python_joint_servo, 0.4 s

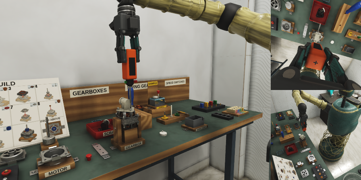R joints 123 35 83 106 120 95 81, 636 -57 343, -1 0 -100, -19 -98 0, 42. Torso joints 510. Base. Camera 156 366 315, 72 -68 -14, -69 -72 -3
arm.servo_j([2.146, 0.619, 1.452, 1.848, 2.088, 1.659, 1.413])
arm.gripper.move(0.042)
torso.move(0.510)
base.move(0.000, 0.000, 0.000)

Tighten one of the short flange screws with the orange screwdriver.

arm.servo_j([2.140, 0.621, 1.446, 1.858, 2.079, 1.647, 1.415])
arm.gripper.move(0.032)
